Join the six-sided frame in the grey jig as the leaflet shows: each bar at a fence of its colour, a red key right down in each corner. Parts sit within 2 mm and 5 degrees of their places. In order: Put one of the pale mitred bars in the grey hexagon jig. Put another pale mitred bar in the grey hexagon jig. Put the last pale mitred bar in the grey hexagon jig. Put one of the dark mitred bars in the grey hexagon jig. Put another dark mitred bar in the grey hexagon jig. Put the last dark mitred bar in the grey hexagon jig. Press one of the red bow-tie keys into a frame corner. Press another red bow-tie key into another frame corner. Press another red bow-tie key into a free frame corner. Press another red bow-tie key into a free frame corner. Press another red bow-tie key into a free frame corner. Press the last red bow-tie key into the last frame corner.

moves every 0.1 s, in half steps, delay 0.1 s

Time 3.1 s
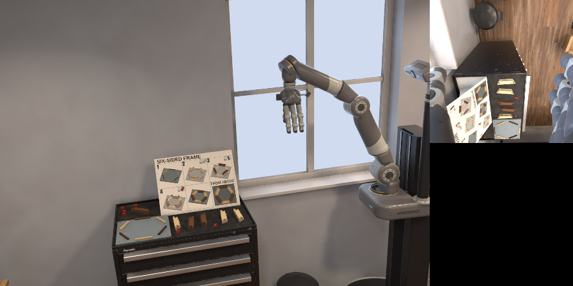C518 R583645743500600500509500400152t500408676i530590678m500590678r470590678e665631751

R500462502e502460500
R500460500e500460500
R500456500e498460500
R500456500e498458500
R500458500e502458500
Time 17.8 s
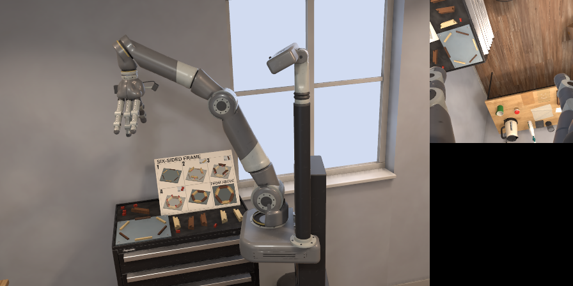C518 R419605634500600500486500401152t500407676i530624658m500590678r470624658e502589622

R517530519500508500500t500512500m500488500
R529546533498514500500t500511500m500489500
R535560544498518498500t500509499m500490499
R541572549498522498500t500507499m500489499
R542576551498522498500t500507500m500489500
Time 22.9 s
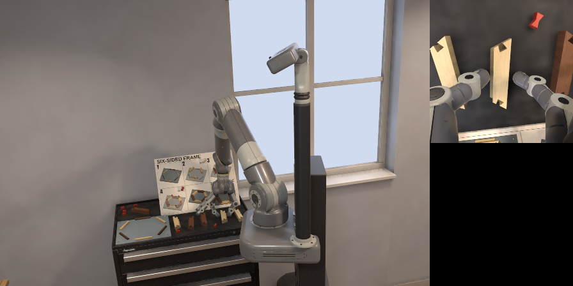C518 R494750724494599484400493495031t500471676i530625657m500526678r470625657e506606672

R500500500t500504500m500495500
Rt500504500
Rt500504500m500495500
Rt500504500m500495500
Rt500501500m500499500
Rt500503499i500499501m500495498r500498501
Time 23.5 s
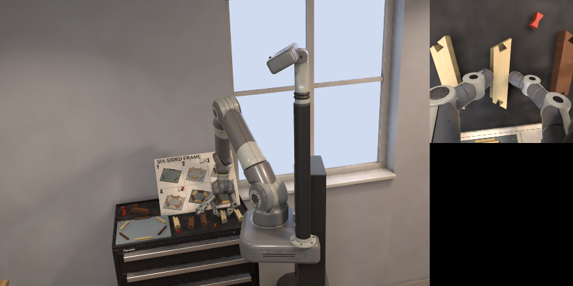C518 R494750724494599484400493495020t500477676i530625657m500520678r470625657e506606672

Rt500505498i500495504m500490496r500494505
Rt500507497i500491508m500488495r500493506
Rm500489496r500492506
R500490500t500507497i500492506m500489496r500492506
R500472500t500507498i500492506r500492506
R494454499500506500500i500492505r500492505
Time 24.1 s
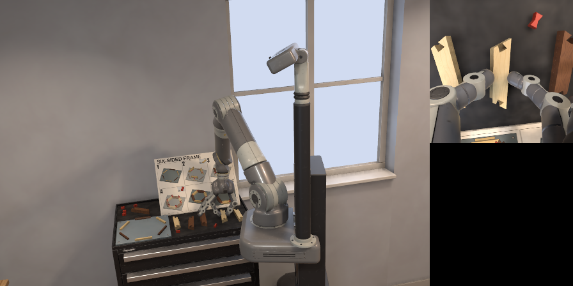C518 R494749724494599484400493495018t500478675i530614666m500519678r470614665e506606671

R485444495500516500500i500493505r500492505
R475452494500526500500i500495503r500492505
R469472493500532500500i500495503r500492505
R467488493500536500500i500499501r500492504
R465496492500536500500i500498501
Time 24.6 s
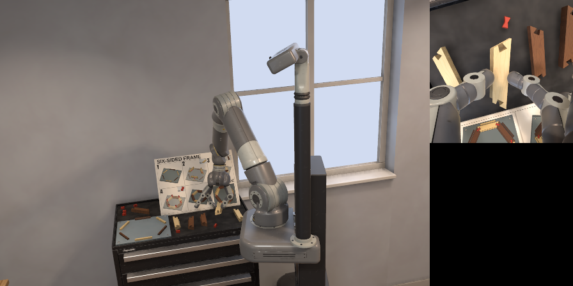C518 R488738723491599487402493516018t500478675i530604672m500519678r470602673e507600663

R465500492500536502500
R467500493500536502500i500500499r500496501
R467500493500536500500i500499500
R464500494500536500500i500497501r500498501
R465500492500536500500i500494503
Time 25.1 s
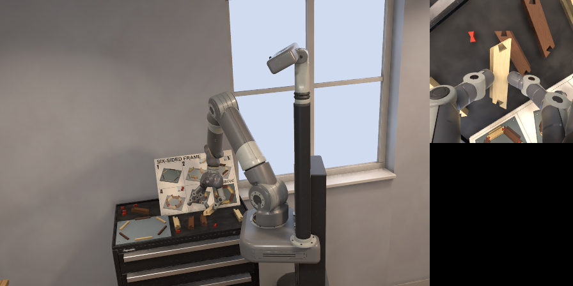C518 R479738721487599490413493550018t500478675i530603673m500519678r470594676e503600659

R467500493500536500500
R465498492500534500500i500495502
R463498492500536500500
R463500492502536500500
R464502494502536500500e471504477
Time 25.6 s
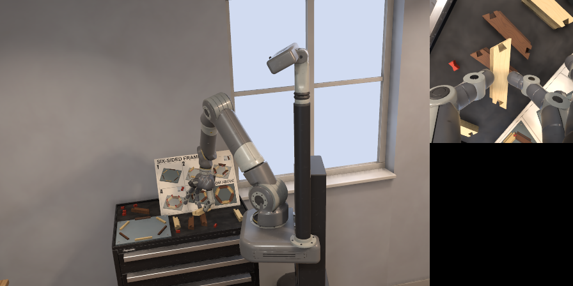C518 R468738719485599495436493577018t500478675i530595676m500519678r470595676e497600654

R462500494500536502500
R460500496500534502500
R460500498500536500500
R458498495500536500500
R456498495502536500500
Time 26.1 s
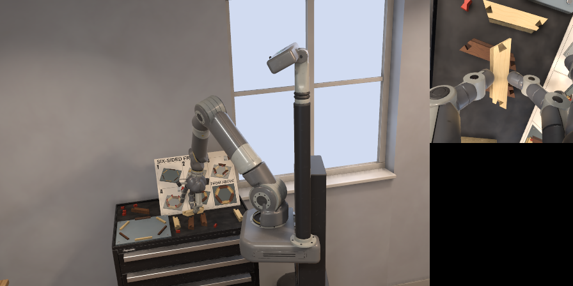C518 R458738718484599501467493594018t500478675i530595676m500519678r470595676e490602649

R458500497502536500500
R455500501500536500500
R453500501500536500500
R453500501500534500500
R453500501502536500500
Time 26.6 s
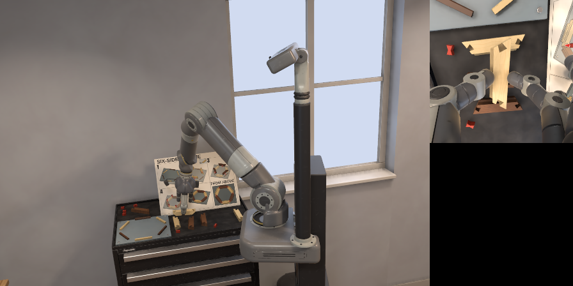C518 R445738718485599507501493600018t500478675i530595676m500519678r470595676e480605642

R451500500502536500500
R451500500500536500500
R451500502500536500500
R453500503502536500500
R453500501502536500500
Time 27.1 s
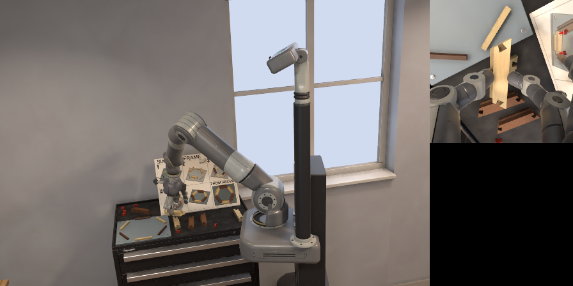C518 R432738718489599512536493593018t500478675i530595676m500519678r470595676e470613634

R451500500500536500500
R451500500500534500500
R451500502500534502500
R455504503502534502500e465548480
R459512502502532500500e466552484
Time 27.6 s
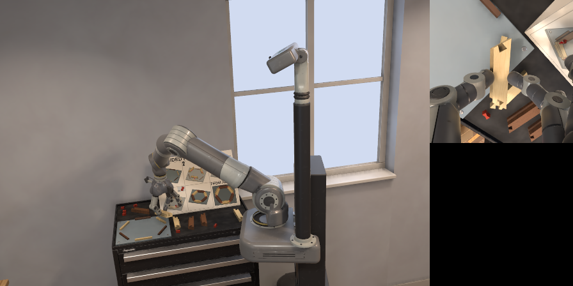C518 R419738718493599515565493575018t500478675i530595676m500519678r470595676e460624628

R466522499500524500500
R482530501500512500500
R496526501500504502500
R500512500
hold
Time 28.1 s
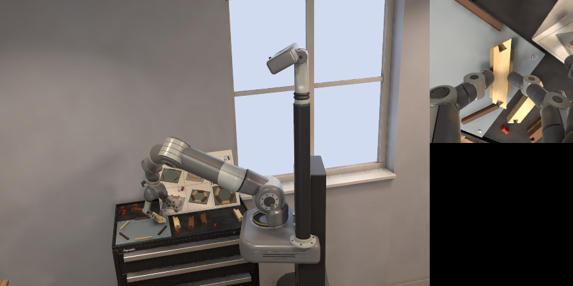C518 R413744719496599516576493564018t500478675i530595676m500519678r470595676e454634626

R500498500500500500500
hold
hold
R502508500
R502518498502502500500
R500518500
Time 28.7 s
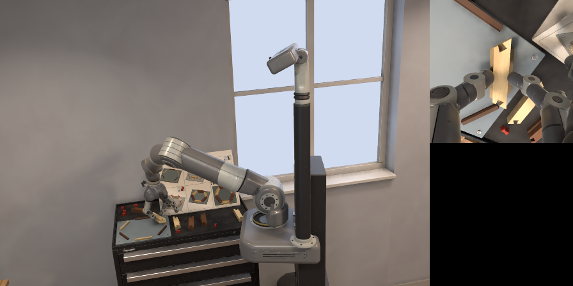C518 R413744719496599516576493565018t500478675i530595676m500519678r470595676e454634627

R500510500
hold
hold
R502500500
hold
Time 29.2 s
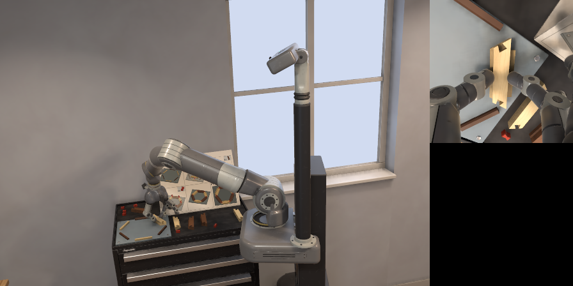C518 R413747719496599516577493564018t500478675i530595676m500519677r470595676e453635626

hold
hold
R500492500t500504499i500502499m500498500r500503499
R500484500i500506497m500497500r500506497
R500476500t500504499m500494498
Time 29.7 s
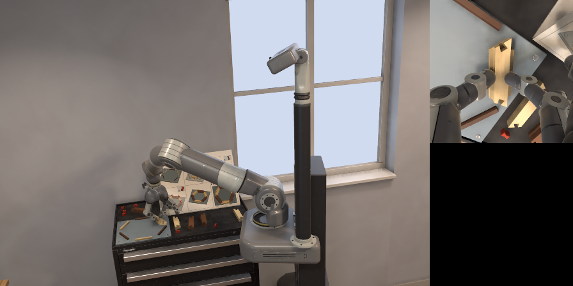C518 R413746719496599517577493564012t500480675i530595676m500515676r470595676e453635626

R500476500t500504499i500503499m500491497r500503499
R500486500t500505498i500499501r500499501
Ri500496502r500496502
Ri500495502r500497501
Rr500497501
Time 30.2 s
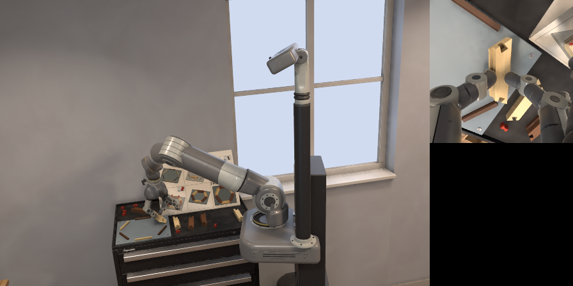C518 R413742719496599517577493564010t500481675i530599674m500515677r470599675e454633626

R498500498r500498501
R489500494500498500500
R478500488
R464502482500496500500
R457504479
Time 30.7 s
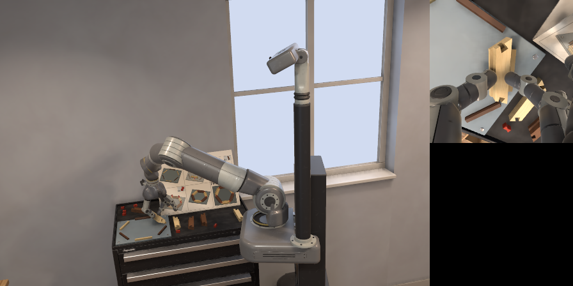C518 R411742718496599516576493564010t500481674i530595676m500515677r470595676e454633625

R466506484498496500500
R481510491
R492510497
R498508500
hold
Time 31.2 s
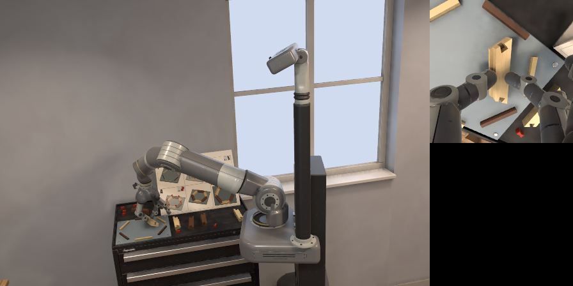C518 R404744714496599515574493567010t500481674i530595676m500515677r470595676e452637624

hold
hold
R500502500t500503499i500502499m500494497r500502499
R500506500t500496500i500513493m500502499r500514492
Rt500489501i500518490m500511501r500520488
Rt500487501i500522486m500514501r500521487
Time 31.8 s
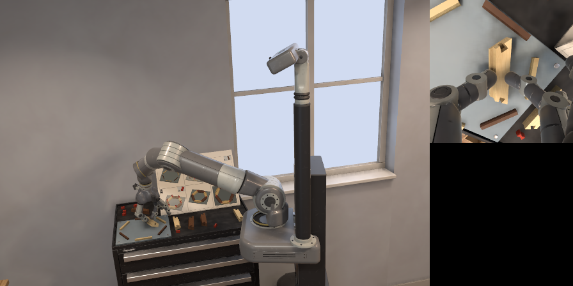C518 R404745714495599515574493567011t500481674i530599674m500515677r470599674e452637625

Rt500490501i500518487r500518487
R500500498
Ri500506495
hold
hold
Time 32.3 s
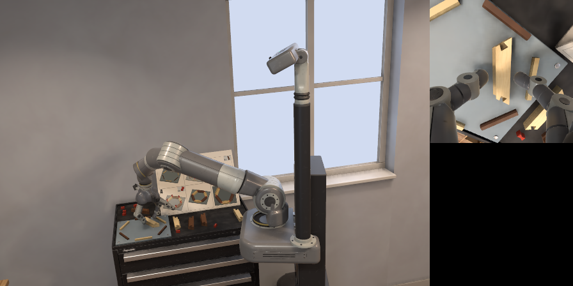C518 R404745714495599515574493567037t500469676i530624657m500529678r470624658e452637625

R502502500496498497500
R504504501491498494500
R506506501487498492500
R508506501487496490500
R506508501489496492500
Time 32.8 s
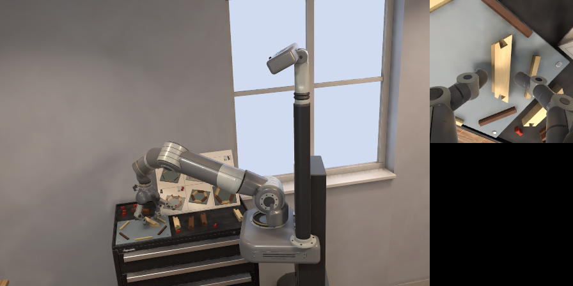C518 R405746714500600509573494568037t500468676i530625657m500529678r470624657e451639628

R504508501491498494500
hold
hold
hold
R500500500
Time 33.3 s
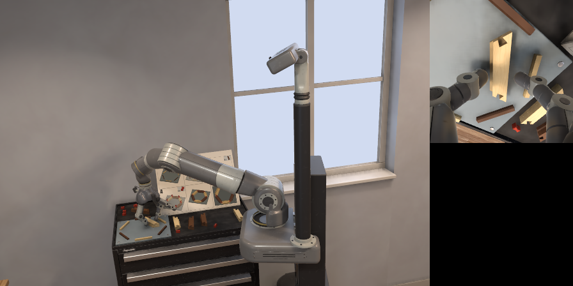C518 R406747714503600503572495570037t500468676i530625657m500529678r470624657e451642633

Rt500503500m500497500
Rt500504500m500496500
Rt500504500
R500502500t500504500m500496500
R500502500t500504500m500496500
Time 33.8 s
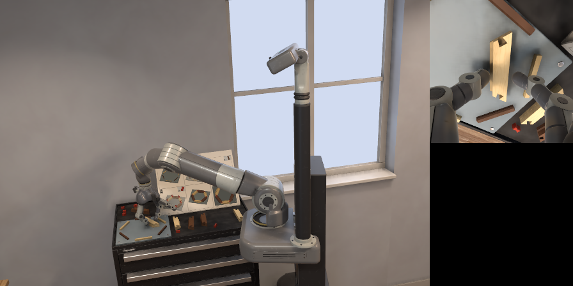C518 R406748714503600503572495570030t500472675i530625657m500525678r470624657e451642633

Rt500504500m500496500
Rt500504500m500496500
Rt500504500m500496500
Rt500504500m500496500
Rt500501500m500498500
Rt500503499i500496503m500494498r500497503
Rt500506498i500493506m500490496r500493506
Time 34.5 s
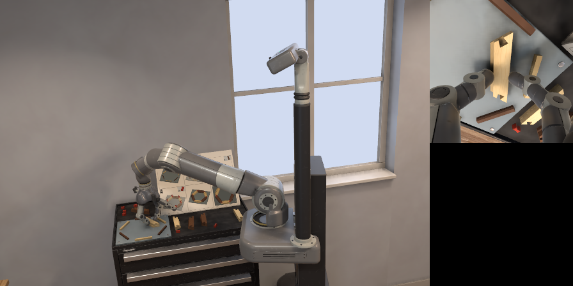C518 R406748714503600503572495570020t500477676i530625657m500520678r470624657e451642633

R500498500i500493506m500489496r500493506
R502486500t500508497i500492506m500489496r500492506
R506474503500502500500i500492506r500492506
R523480508500506500500i500492506r500492506
R540492515500508500500i500492505r500492505
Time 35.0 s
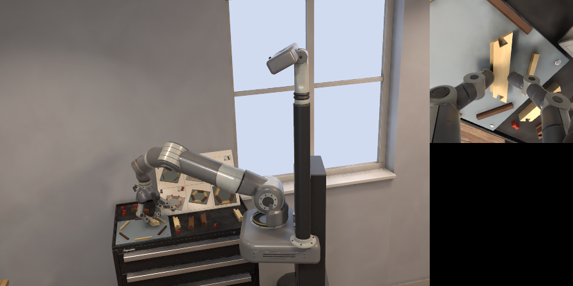C518 R406745714503600503572495569018t500478675i530614665m500519677r470614665e452640633

R540498517500508500500t500507498i500492505r500492505
R528500513500508498500i500492505r500494504
R513500506i500492505r500493504
hold
Rr500498501
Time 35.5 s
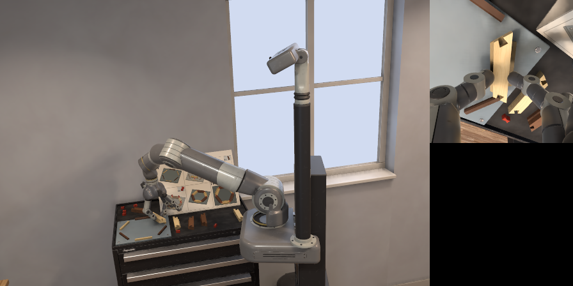C518 R414744717504600503577495564018t500478675i530602673m500519677r470604673e453637634

Rr500498501
R502502500
R500508500499500504500
R500514500499500506500
R502514502
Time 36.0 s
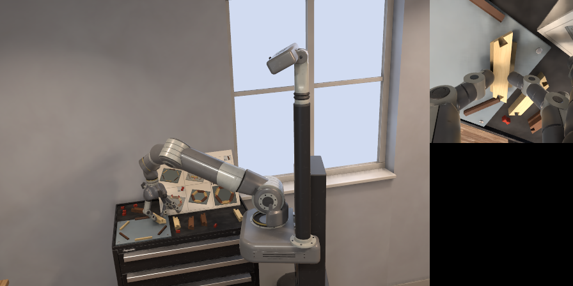C518 R414745717502600503577496564018t500478675i530599675m500519677r470599675e453637634

R502510502500500502500
hold
hold
hold
R500502498
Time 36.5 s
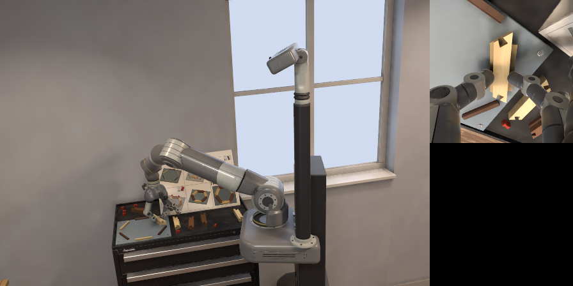C518 R414747718501600503577497564018t500478675i530599675m500519677r470599675e453638635

R502502498
hold
hold
hold
R500502500t500504499m500495499
Rt500501500m500499500
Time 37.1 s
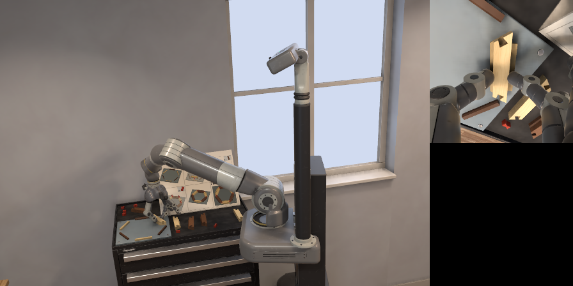C518 R414747717501600503577497564018t500478676i530599675m500519677r470599675e453638634

Rt500498500m500502500
R502500500t500497500m500503500
R502486500t500496499m500504500
R508470501t500494499i500507496m500508500r500507496
R534466501500506500500t500495500i500514491r500515491e510474489
